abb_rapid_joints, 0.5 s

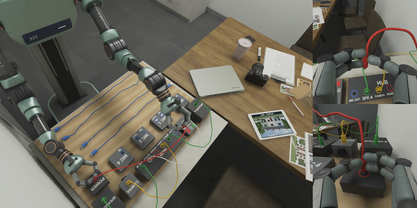R joints 26 2 55 105 -18 -18, 768 -194 72, 96 28 -9, 28 -96 4, 3, tips 0 -13 130, 12 6 131, -12 8 132. L joints 53 -2 54 -3 -42 92, 867 215 236, 90 0 -44, 0 -100 0, 4, tips 0 13 128, 12 -6 130, -12 -10 130. Torso joints 651. Base. Camera 1036 -163 1006, -37 39 -84, 64 77 8
T_ROB_R: MoveAbsJ [25.7,2.2,55.1,104.9,-17.7,-17.7], vmax, fine, tool0;
T_ROB_R: g_MoveTo 2.9;
T_ROB_R: Set_thumb [0.0,-13.2,130.0];
T_ROB_R: Set_index [11.5,5.7,131.0];
T_ROB_R: Set_middle [-11.5,7.9,131.6];
T_ROB_L: MoveAbsJ [52.6,-2.4,53.7,-3.2,-42.1,91.9], vmax, fine, tool0;
T_ROB_L: g_MoveTo 3.8;
T_ROB_L: Set_thumb [0.0,13.1,128.3];
T_ROB_L: Set_index [11.5,-6.0,130.1];
T_ROB_L: Set_middle [-11.5,-9.6,130.2];
Set_torso [650.8];
Set_base [0.0,0.0,0.0];

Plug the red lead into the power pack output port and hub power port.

T_ROB_R: MoveAbsJ [26.1,2.2,53.1,109.5,-18.2,-21.9], vmax, fine, tool0;
T_ROB_R: g_MoveTo 0.0;
T_ROB_R: Set_thumb [0.0,6.8,116.0];
T_ROB_R: Set_index [11.5,-9.4,121.0];
T_ROB_R: Set_middle [-11.5,-10.0,120.6];
T_ROB_L: MoveAbsJ [52.9,-2.4,53.2,-3.2,-41.8,92.0], vmax, fine, tool0;
T_ROB_L: g_MoveTo 0.0;
T_ROB_L: Set_thumb [0.0,1.8,121.3];
T_ROB_L: Set_index [11.5,4.1,124.1];
T_ROB_L: Set_middle [-11.5,0.4,124.4];
Set_base [-0.1,0.1,0.0];
